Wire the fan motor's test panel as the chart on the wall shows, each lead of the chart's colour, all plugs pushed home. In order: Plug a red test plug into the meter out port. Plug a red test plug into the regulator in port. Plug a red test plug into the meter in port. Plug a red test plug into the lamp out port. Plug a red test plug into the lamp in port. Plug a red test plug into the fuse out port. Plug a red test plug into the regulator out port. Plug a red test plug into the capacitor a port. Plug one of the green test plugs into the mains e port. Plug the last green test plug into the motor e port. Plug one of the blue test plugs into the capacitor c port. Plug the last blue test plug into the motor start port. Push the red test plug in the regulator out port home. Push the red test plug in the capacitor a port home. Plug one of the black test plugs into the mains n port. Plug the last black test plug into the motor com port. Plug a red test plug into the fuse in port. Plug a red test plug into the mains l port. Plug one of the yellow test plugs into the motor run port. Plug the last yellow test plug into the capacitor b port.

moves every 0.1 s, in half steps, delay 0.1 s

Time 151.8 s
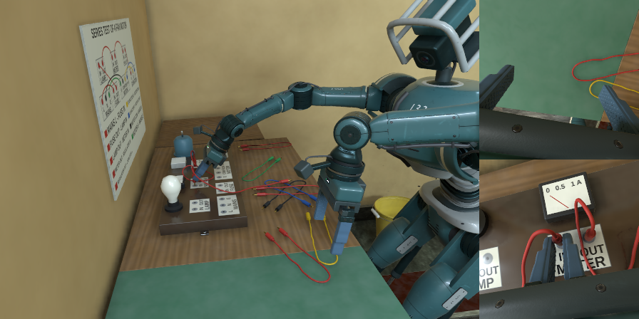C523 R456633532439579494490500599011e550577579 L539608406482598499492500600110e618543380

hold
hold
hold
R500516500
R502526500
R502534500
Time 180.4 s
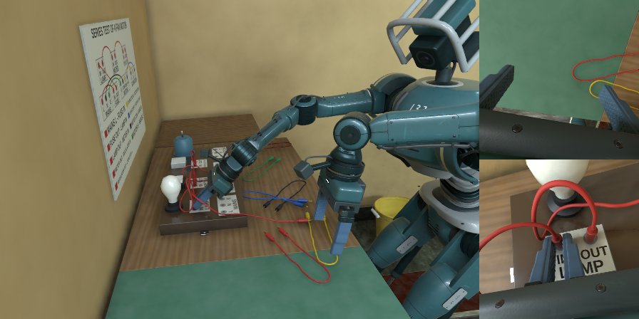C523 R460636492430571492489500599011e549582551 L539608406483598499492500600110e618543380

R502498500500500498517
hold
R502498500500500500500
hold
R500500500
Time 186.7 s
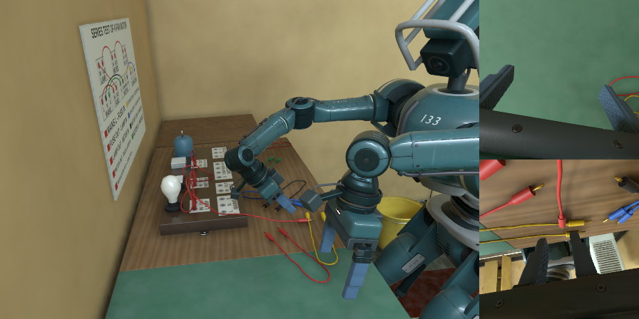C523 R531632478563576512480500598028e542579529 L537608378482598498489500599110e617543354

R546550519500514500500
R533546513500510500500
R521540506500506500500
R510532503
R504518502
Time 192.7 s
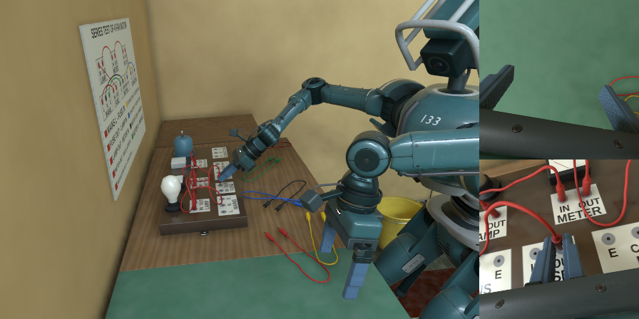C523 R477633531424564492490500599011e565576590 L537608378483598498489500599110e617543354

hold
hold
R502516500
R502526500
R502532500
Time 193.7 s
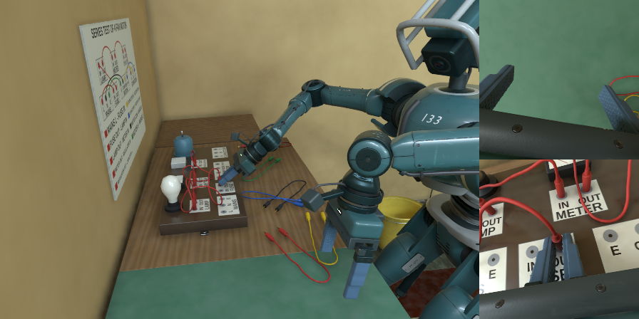C523 R477636531422562492490499599011e564578590 L537608378482598498489500599110e617542354

R502518502
R502508500
R502500500
R502496500
hold
hold
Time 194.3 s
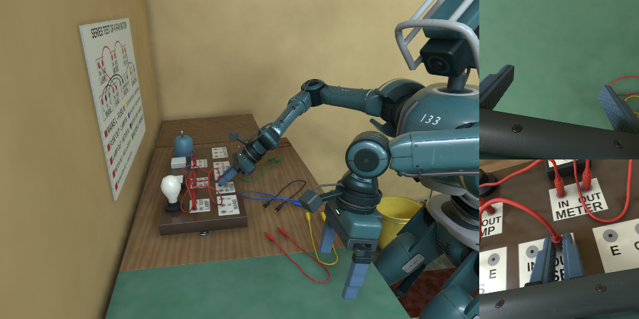C523 R477636531424565492490500599011e564577590 L537608378483598498489500599110e617542354

R502496500500500500517
hold
hold
hold
hold
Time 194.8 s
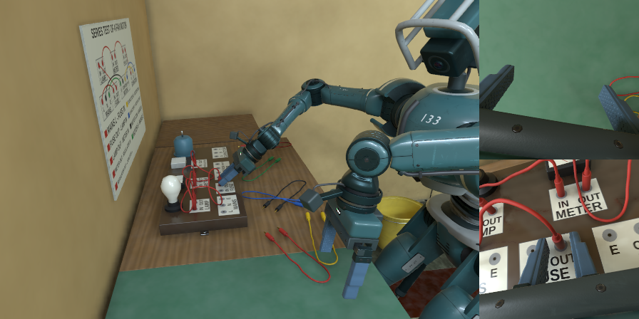C523 R477636531424565492490500599028e564577590 L537608378482598498489500599110e617542354

hold
R524478503
R549458505498500500500e531480527
R557448508490508499500
R553452507482516498500
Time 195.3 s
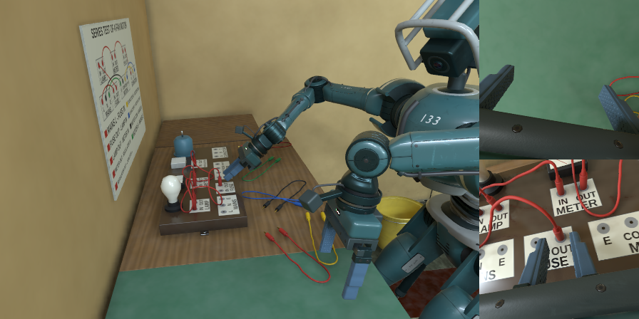C523 R484630531424565492490501599028e568575593 L537608378483598498489500599110e617542354

R543456508474522497500
R533458511469526495500
R522462522469528495500
R513470533469526495500
R509480543469526495500
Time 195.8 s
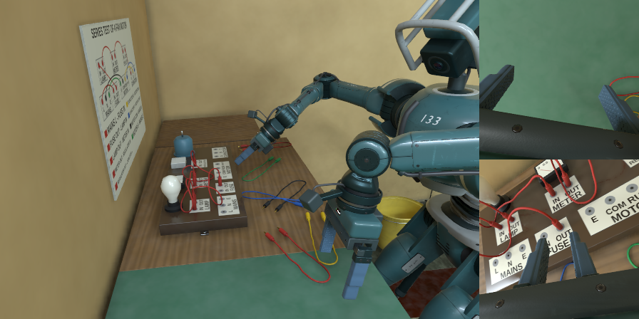C523 R493619535425565492512525596028e576574599 L537608378482598498489500599110e617542354

R509488549470526497500
R510494553470526497500
R508498554469526495500
R508498554469526495500
R508498554470528497500
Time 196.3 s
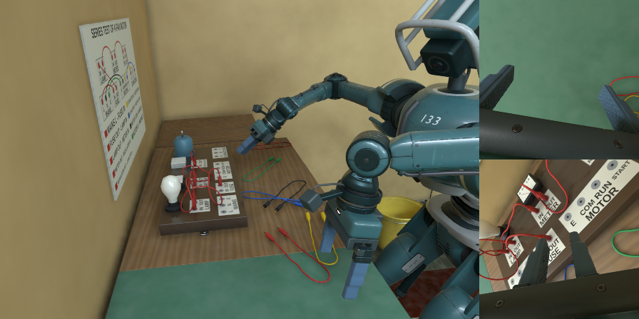C523 R495617548425566492534549580028e587576606 L537608378482598498489500599110e617543354

R510498555472528497500
R510500555471526495500
R508502554469526495500
R508502554470526497500
R508500554470526497500
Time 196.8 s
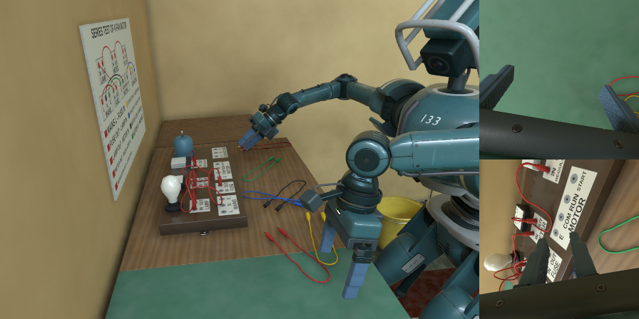C523 R497617562426566492553566554028e598578610 L537608378482598498489500599110e617543354

R510500555472526497500
R510500555471528495500
R510500553471528495500
R508500554470526497500
R508502554470526497500
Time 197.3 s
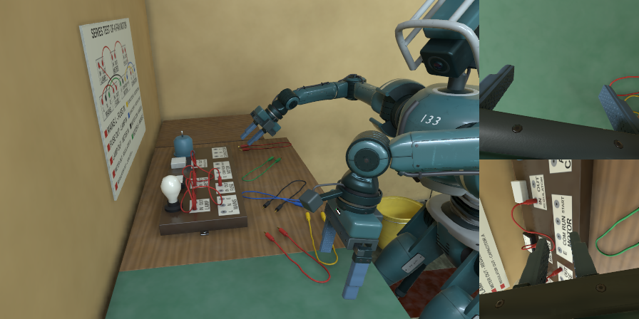C523 R499616576426567492565574521028e607579612 L537608378482598498489500599110e617543354

R510502553471528495500
R510500553471528495500
R510498555472526497500e524508500
R508500554470526497500e522510500
R508500554470528497500e518508498
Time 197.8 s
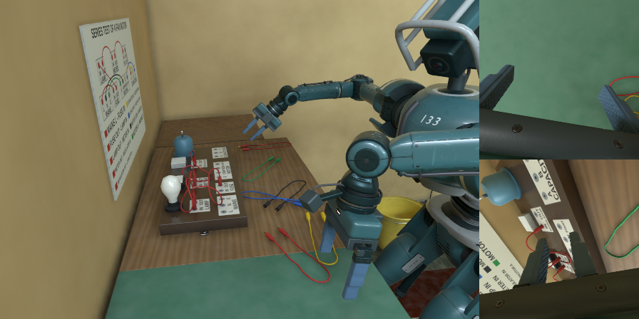C523 R502616590427567492568572485028e614580613 L537608378483598498489500599110e617543354

R508500554471528495500e516504500
R510500553471526495500e514508499
R510502553471526495500e514506501
R510500553472528497500
R510500553472528497500
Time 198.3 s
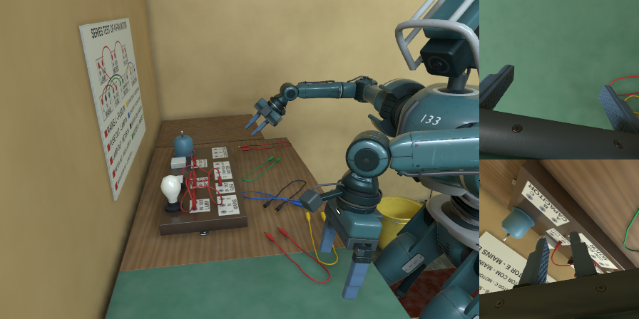C523 R504617604427568492562560450028e618582613 L537608378482598498489500599110e617542354

R510502555472528497500
R508502555472528497500
R508504554472528497500
R509506551471528495500
R509508551471528495500
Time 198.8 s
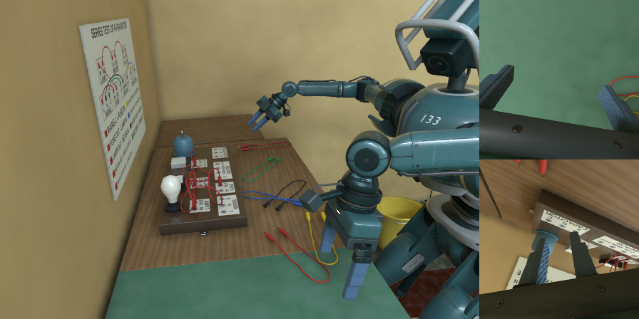C523 R506617618427568492548542423028e620582613 L537608378483598498489500599110e617542354

R509512551472528497500
R507520550472526497500
R507528546472528497500
R505538534472528497500
R504546522472528497500
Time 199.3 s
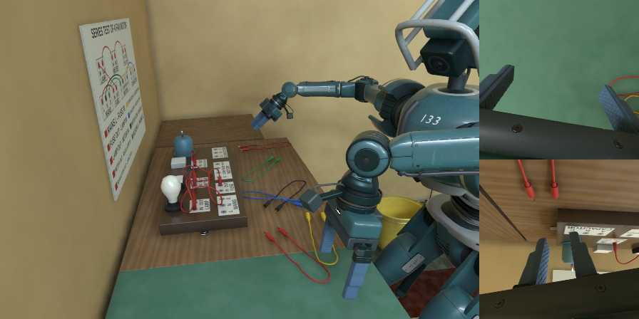C523 R508622630428569492527517405028e619582613 L537608378482598498489500599110e617542354

R503550514476524497500
R501546510481520496500
R500528504490510497500
R500510500496504500500
R500500500
